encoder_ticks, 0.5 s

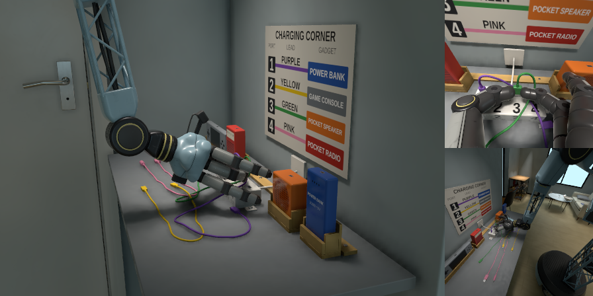R joints -53 70 -11 106 -159 58 -81, 701 490 65, 83 38 -40, 42 -91 1, 9, tips 0 -19 159, 30 94 176, 0 13 161, -30 95 176. Torso joints 632. Camera 773 -483 393, -11 96 -27, 99 11 -2
1443,2841,1920,3259,239,2709,1123,9,0,-19,159,30,94,176,0,13,161,-30,95,176,632

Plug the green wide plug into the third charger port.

1443,2853,1920,3250,240,2709,1124,0,0,0,147,30,94,176,0,-17,139,-30,95,176,632
